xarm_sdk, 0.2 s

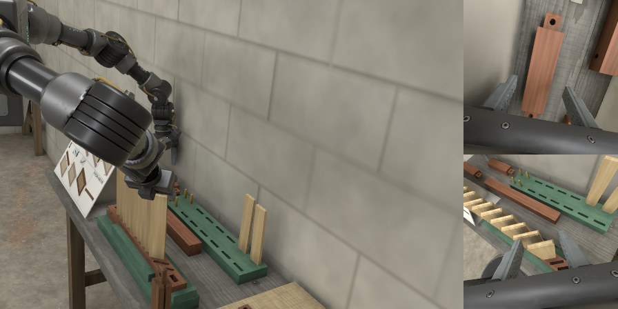R 440 -199 266, 38 60 -71, 85 -53 1, 56. L 582 417 88, 3 -17 -98, -97 -23 1, 72. Base. Camera 214 -1238 790, 34 87 -35, 94 -33 10
right.set_servo_cartesian([439.9, -199.1, 266.1, 179.3, -45.0, 58.6])
right.set_gripper_position(431)
left.set_servo_cartesian([582.3, 417.0, 87.7, 179.7, -10.0, -76.5])
left.set_gripper_position(556)
base.move(0.0, 0.0, 0.0)

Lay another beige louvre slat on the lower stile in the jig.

right.set_servo_cartesian([472.5, -193.0, 290.0, 179.4, -45.0, 53.1])
left.set_servo_cartesian([582.4, 417.3, 87.4, 179.7, -10.0, -76.5])
